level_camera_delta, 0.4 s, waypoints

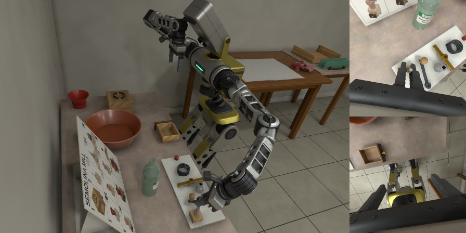R 66 542 1263, 0 100 0, -37 0 93, 110. L 179 746 556, -49 84 23, 43 0 90, 10. Base. Camera 856, 7 57 82, 99 -12 0

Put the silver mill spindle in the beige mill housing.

R500500500 L489449520500500500490 B500500500
